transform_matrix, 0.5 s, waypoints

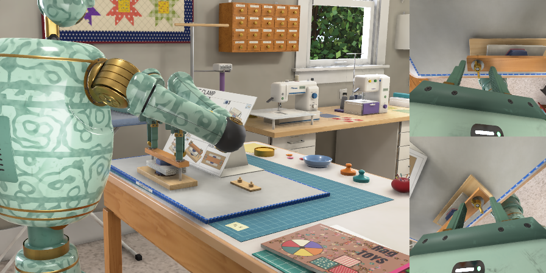R 362 -206 123, 0 0 -100, -85 -53 0, 54. L 444 -23 122, 1 1 -100, -61 -80 -1, 54. Base. Camera -866 -1137 484, 81 55 -20, 57 -82 1
right matrix: 0.525 -0.851 -0.001 0.362 -0.851 -0.525 0.004 -0.206 -0.004 -0.001 -1.000 0.123; gripper: 0.054
left matrix: 0.796 -0.605 0.006 0.444 -0.605 -0.796 0.006 -0.023 0.001 -0.008 -1.000 0.122; gripper: 0.054
base: 0.000 0.000 0.000

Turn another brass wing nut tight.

right matrix: 0.525 -0.851 -0.001 0.363 -0.851 -0.525 0.004 -0.206 -0.004 -0.001 -1.000 0.123; gripper: 0.000
left matrix: 0.796 -0.606 0.006 0.444 -0.606 -0.796 0.006 -0.023 0.001 -0.008 -1.000 0.121; gripper: 0.000
